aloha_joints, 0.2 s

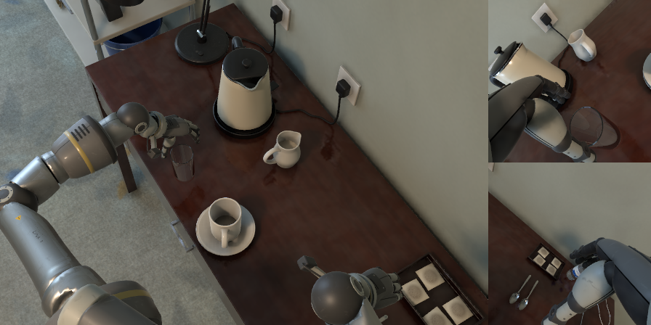R joints 139 28 -79 112 -99 98 -98, 585 -13 401, 0 0 -100, 100 0 0, 81, tips 13 -10 103, 18 89 104, 3 90 105, -11 90 102, -24 88 86. L joints -28 73 56 98 85 -56 -8, 525 571 146, -1 0 -100, -100 0 1, 79, tips 13 7 104, 18 -85 105, 3 -85 105, -10 -86 102, -23 -85 88. Torso joints 161. Camera 232 -170 1369, 28 43 -86, 85 -53 1
[-0.487, 1.270, 0.971, 1.708, 1.479, -0.977, -0.135, 0.98, 0.013, 0.007, 0.104, 0.018, -0.085, 0.105, 0.003, -0.085, 0.105, -0.010, -0.086, 0.102, -0.023, -0.085, 0.088, 2.434, 0.485, -1.383, 1.954, -1.730, 1.718, -1.703, 1.00, 0.013, -0.010, 0.103, 0.018, 0.089, 0.104, 0.003, 0.090, 0.105, -0.011, 0.090, 0.102, -0.024, 0.088, 0.086, 0.161]

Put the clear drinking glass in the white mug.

[-0.488, 1.273, 0.943, 1.703, 1.477, -0.947, -0.136, 0.99, 0.013, 0.007, 0.104, 0.018, -0.086, 0.105, 0.003, -0.085, 0.105, -0.010, -0.086, 0.102, -0.024, -0.085, 0.087, 2.434, 0.485, -1.383, 1.954, -1.730, 1.718, -1.703, 1.00, 0.013, -0.010, 0.103, 0.018, 0.089, 0.104, 0.003, 0.090, 0.105, -0.011, 0.090, 0.102, -0.024, 0.088, 0.086, 0.161]
